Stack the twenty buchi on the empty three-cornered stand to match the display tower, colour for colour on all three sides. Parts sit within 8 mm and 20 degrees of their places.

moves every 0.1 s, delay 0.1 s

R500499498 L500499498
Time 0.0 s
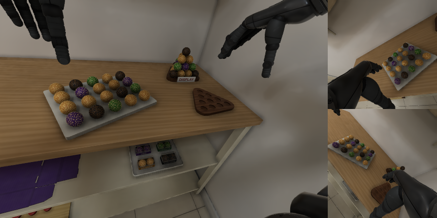C538 R550521334500600500442500582096t515488623i521606624m504606625r487607622l472604602e615523285 L456519311500600500558500418096t515512623i521394624m504394625r487393622l472396602e421496233 E463526

R500499499 L500500499
R499500499e502500501 Le500498500
Re503498501 L499500499e499494499
Re505497501 Le499491498
Re505497502 L499501498e498490498
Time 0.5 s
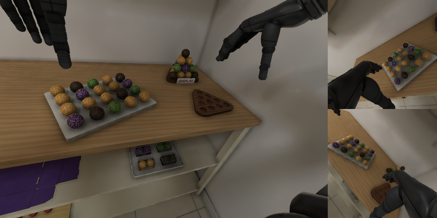C538 R549523335500600500442500582096t515488623i521606624m504606625r487607622l472604602e615525286 L455521313500600500558500418096t515512623i521394624m504394625r487393622l472396602e420497234 E463526

Re506497503 Le499488498
Re506497503 Le499486497
Re506497503 Le499485497
Re505499504 Le500485498
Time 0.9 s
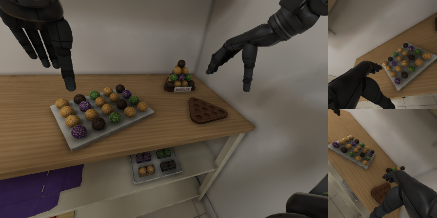C535 R545532340500600500442500581096t515488623i521606624m504606625r487607622l472604602e613532293 L451531317500600500558500419096t515512623i521394624m504394625r487393622l472396602e416502237 E463526

Re503501506 L500499499e500485498
Re501504507 Le500486498
R500498499e499506508 Le501487498
Re497509509 L499499498e501490498
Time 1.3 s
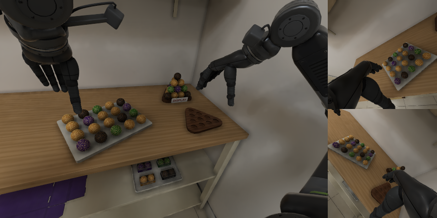C533 R540544346500600500441500581096t515488623i521606624m504606625r487607622l472604602e610543301 L446542323500600500559500419096t515512623i521394624m504394625r487393622l472396602e411507241 E463526

Re495510509 Le501491499
R499498498e495509508 L499498498e501493499
R499497498e496506506 Le501495500
hold
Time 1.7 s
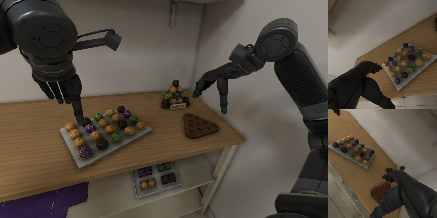C532 R538550349500600500441500581096t515488623i521606624m504606625r487607622l472604602e607553307 L444549325500600500559500419096t515512623i521394624m504394625r487393622l472396602e409509243 E463526

hold
hold
hold
hold
B504504494
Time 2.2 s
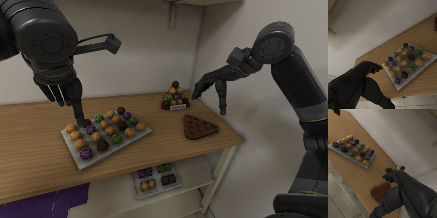C532 R538551349500600500441500581096t515488623i521606624m504606625r487607622l472604602e606554308 L444550326500600500559500419096t515512623i521394624m504394625r487393622l472396602e409510243 E463526

B512511481
L498499499 B523521464
B533529451
B541535439
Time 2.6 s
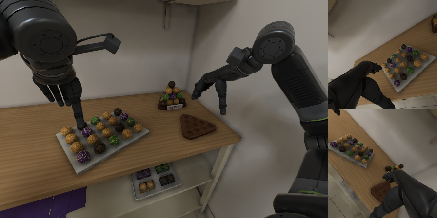C531 R537551349500600500441500581096t515488623i521606624m504606625r487607622l472604602e604553307 L443549325500600500559500419096t515512623i521394624m504394625r487393622l472396602e404510245 E463526

B546539432
B548541429
B547540430
B544537434
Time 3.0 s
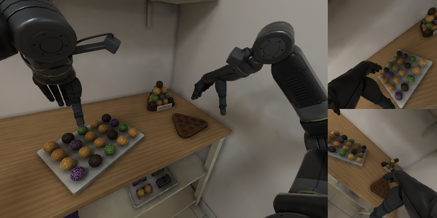C531 R538551349500600500441500581096t515488623i521606624m504606625r487607622l472604602e607554309 L444549326500600500559500419096t515512623i521394624m504394625r487393622l472396602e409510243 E463526

B537532444
B529525456
B519516471
B509508486
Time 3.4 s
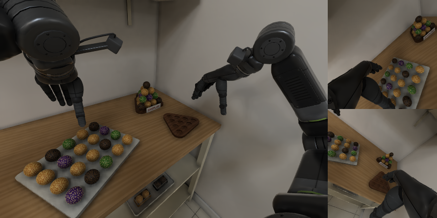C532 R538551349500600499441501581096t515488623i521606624m504606625r487607622l472604602e607554308 L445550326500600499559499419096t515512623i521394624m504394625r487393622l472396602e411510243 E463526

hold
hold
hold
hold
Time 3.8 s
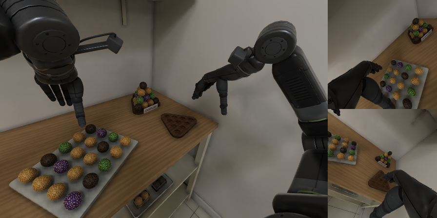C532 R538551349500600500441500581096t515488623i521606624m504606625r487607622l472604602e606555309 L445549325500600500559500419096t515512623i521394624m504394625r487393622l472396602e409509243 E463526

hold
hold
hold
hold
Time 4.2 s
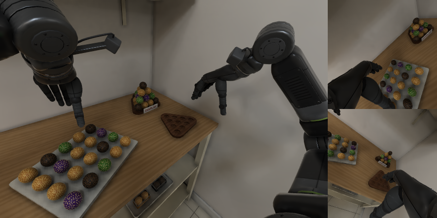C532 R538551349500600500441500581096t515488623i521606624m504606625r487607622l472604602e607554308 L444549326500600500559500419096t515512623i521394624m504394625r487393622l472396602e409510243 E463526

E507502
E529509
E558518
E579524
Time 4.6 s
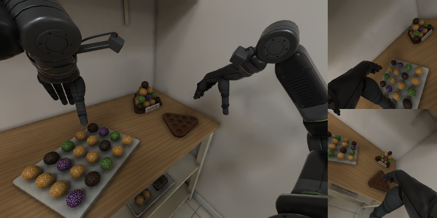C532 R541551348500600500444500583096t515488623i521606624m504606625r487607622l472604602e609554305 L447549327500600500556500417096t515512623i521394624m504394625r487393622l472396602e410509246 E465527

E578524
L499499499 E556517
hold
hold
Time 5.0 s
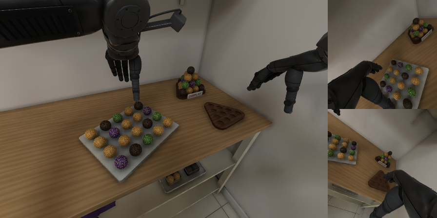C539 R578548328500600500473500596096t515488623i521606624m504606625r487607622l472604602e628551266 L482546339500600500527500404096t515512623i521394624m504394625r487393622l472396602e420507274 E484532

hold
hold
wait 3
Ri499500500m500495500r500499500
Ri497500500m500471496r500482501l500495503
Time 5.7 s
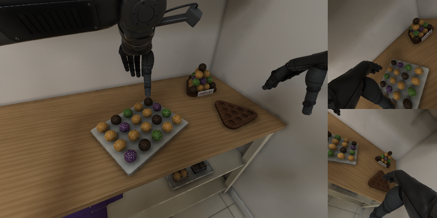C539 R580548326500600500475500597096t515488623i521606624m504606625r487607622l472604602e629551263 L485546340500600500525500403096t515512623i521394624m504394625r487393622l472396602e422506276 E485533

Ri496500500m501447477r501452490l503467506
Ri495500500m502449460r502439461l507440489
Rm502471457r502459450l507445459
Rm501491473r501485464l502473455
